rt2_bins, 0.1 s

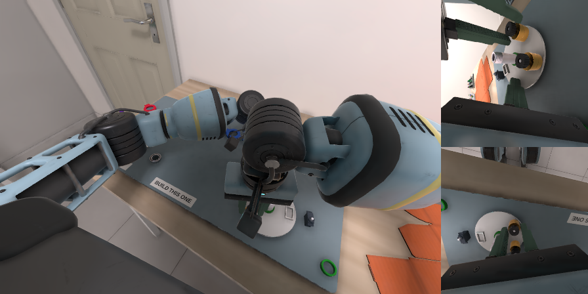R 389 31 55, 0 0 -100, -27 96 0, 28. L 473 -15 33, -59 -58 -56, 40 39 -83, 0. Base. Head 22 47. Camera 216 30 414, 63 26 -73, 38 -93 0

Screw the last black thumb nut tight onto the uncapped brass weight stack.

0 128 128 128 128 128 170 191 128 128 128 128 128 128 254 128 128 128 128 128
